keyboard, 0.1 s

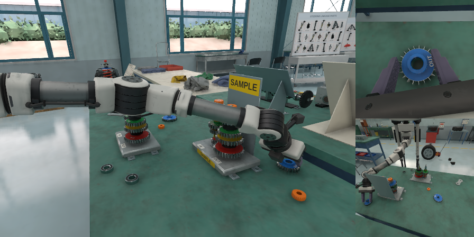R 350 354 559, 56 71 42, 62 -1 -79, 52. Base. Camera 389, -1 35 94, 100 3 0

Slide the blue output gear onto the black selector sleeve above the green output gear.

> x40
